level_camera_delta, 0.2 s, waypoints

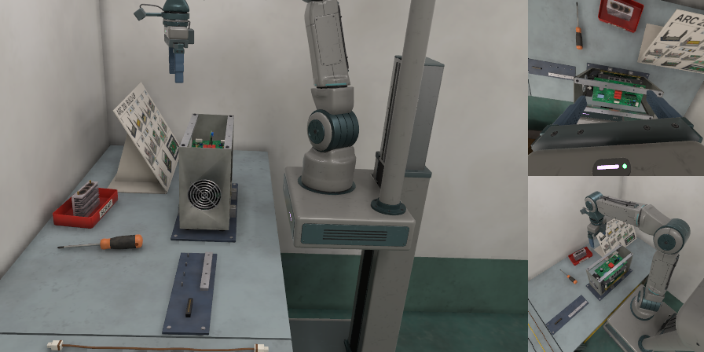R -217 236 1260, -1 100 0, -29 -1 96, 110. Base. Camera 639, 2 38 93, 100 -6 0

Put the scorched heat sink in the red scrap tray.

R531486506499512500500 B500500500
